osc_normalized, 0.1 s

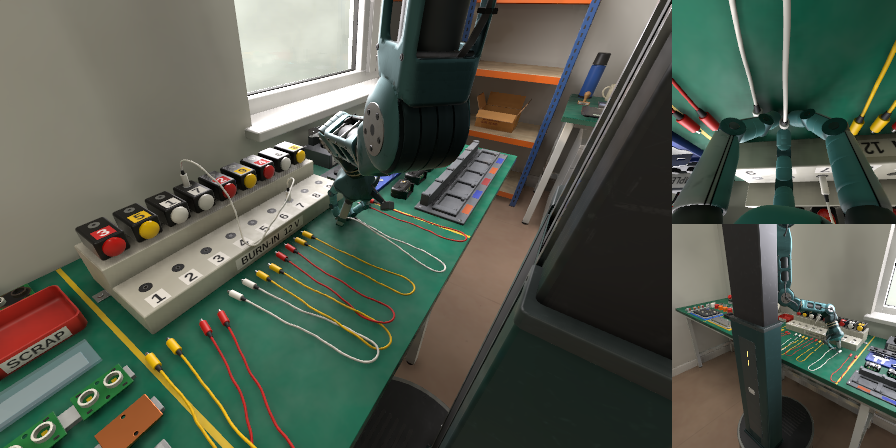R 314 -215 19, 32 -3 -95, 57 81 16, 13, tips 0 -13 153, 13 7 152, -14 8 152. Base. Camera -43 304 442, 48 -66 -58, -80 -60 2

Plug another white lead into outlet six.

[0.002, 0.000, 0.005, 0.012, 0.078, 0.013, 1.00, 0.000, 0.000, 0.000, 0.000, 0.000, 0.000, 0.000, 0.000, 0.000, 0.000, 0.000, 0.000]
